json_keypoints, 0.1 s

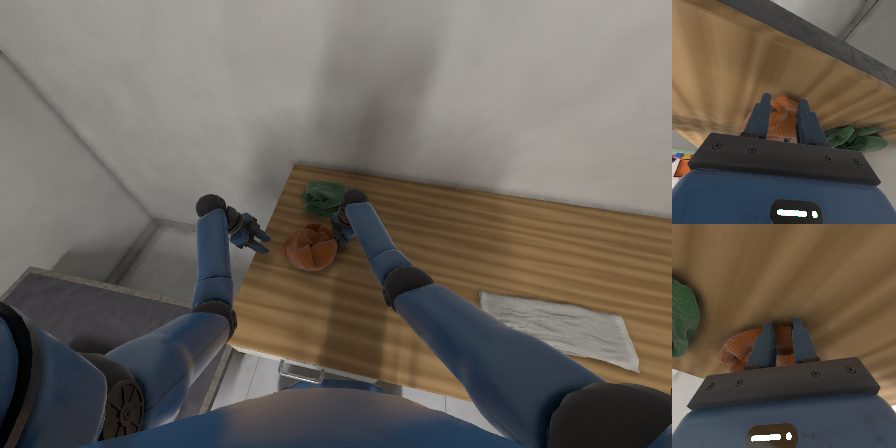R 610 15 817, 1 17 -99, -79 -60 -11, 26. L 559 265 857, 5 -45 -89, 100 7 2, 36. Base. Head 3 54. Camera 103 4 1630, 58 3 -81, 5 -100 0
{"right": {"points": [608.7, -5.4, 935.0, 628.3, 28.8, 819.4, 591.9, 1.4, 814.2]}, "left": {"points": [553.3, 318.9, 963.6, 586.8, 266.9, 857.1, 530.7, 263.1, 856.1]}, "base": [0.0, 0.0, 0.000], "head": [0.051, 0.950]}

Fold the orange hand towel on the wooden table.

{"right": {"points": [610.9, -3.3, 934.6, 627.1, 28.4, 818.5, 597.3, 6.0, 814.3]}, "left": {"points": [553.5, 319.1, 963.8, 587.0, 267.1, 857.2, 530.9, 263.4, 856.2]}, "head": [0.050, 0.950]}
